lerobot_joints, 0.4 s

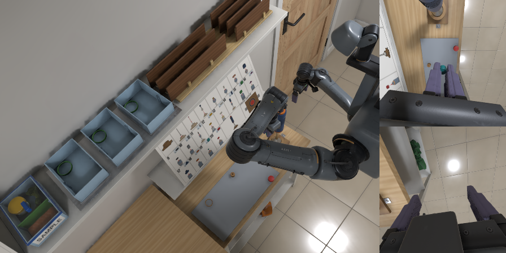R joints 6 -6 15 98 -33 -104 18, 451 -268 123, 0 0 -100, 0 -100 0, 94. L joints 117 38 -114 129 -72 12 -102, 372 165 373, 1 0 -100, -98 19 -1, 13. Torso joints 575. Base. Camera -17 803 1694, 45 -28 -85, -72 -67 -16
{"right_j1.pos": 5.9, "right_j2.pos": -6.2, "right_j3.pos": 14.9, "right_j4.pos": 97.7, "right_j5.pos": -32.9, "right_j6.pos": -104.0, "right_j7.pos": 17.8, "right_grip.pos": 100, "left_j1.pos": 117.4, "left_j2.pos": 38.0, "left_j3.pos": -113.8, "left_j4.pos": 129.2, "left_j5.pos": -71.7, "left_j6.pos": 12.2, "left_j7.pos": -102.3, "left_grip.pos": 14, "t1.pos": 575.5, "forward.pos": 0.0, "left.pos": 0.0, "turn_left.pos": 0.0}

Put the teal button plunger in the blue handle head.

{"right_j1.pos": 6.0, "right_j2.pos": -6.2, "right_j3.pos": 15.0, "right_j4.pos": 97.6, "right_j5.pos": -32.9, "right_j6.pos": -104.0, "right_j7.pos": 17.7, "right_grip.pos": 100, "left_j1.pos": 122.2, "left_j2.pos": 23.3, "left_j3.pos": -111.6, "left_j4.pos": 119.3, "left_j5.pos": -68.7, "left_j6.pos": 21.2, "left_j7.pos": -109.3, "left_grip.pos": 0, "t1.pos": 575.9, "forward.pos": 0.0, "left.pos": 0.0, "turn_left.pos": 0.0}
